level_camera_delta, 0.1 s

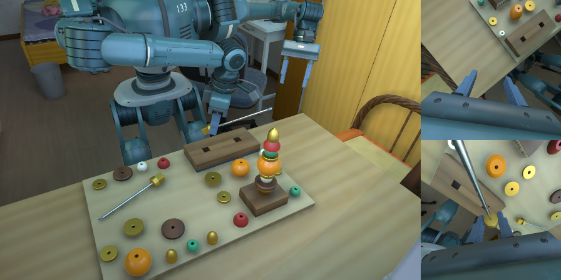R 10 470 659, -17 98 2, -14 0 -99, 29. L 265 435 854, -17 91 -39, -91 0 40, 60. Base. Camera 1404, 0 62 79, 100 0 0

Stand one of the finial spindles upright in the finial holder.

R522503522500478480490 L500500500
